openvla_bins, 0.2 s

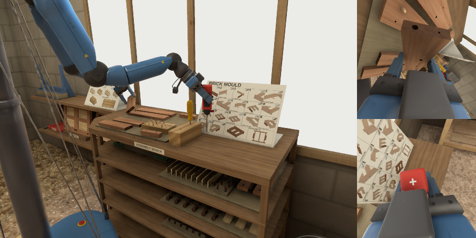R 136 -90 1010, 71 69 12, -13 30 -95, 46. L -326 -134 1543, 60 79 -13, 77 -61 -20, 64. Base. Camera 455, -3 -95 -30

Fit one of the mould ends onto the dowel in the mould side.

128 128 128 128 128 128 99 127 114 132 164 179 113 146 128 128 128
